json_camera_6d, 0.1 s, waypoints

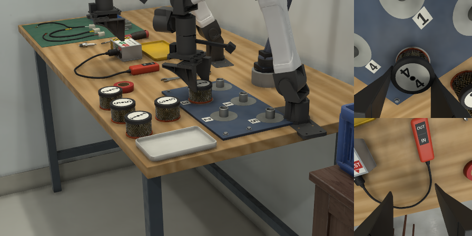R -191 -275 1959, 3 93 37, 34 34 -88, 75. L 69 -97 1696, 4 92 39, -49 35 -79, 69. Camera 626, -3 -92 -39
{"right": {"position": [-0.191, -0.275, 1.959], "rotation": [0.940, -0.147, 0.307, 0.339, 0.337, -0.878], "gripper": 0.075}, "left": {"position": [0.069, -0.097, 1.696], "rotation": [0.869, 0.162, -0.467, -0.493, 0.353, -0.795], "gripper": 0.069}}

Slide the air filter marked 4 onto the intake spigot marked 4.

{"right": {"position": [-0.191, -0.275, 1.959], "rotation": [0.940, -0.147, 0.307, 0.339, 0.337, -0.878], "gripper": 0.075}, "left": {"position": [0.069, -0.099, 1.695], "rotation": [0.868, 0.159, -0.471, -0.496, 0.349, -0.795], "gripper": 0.064}}
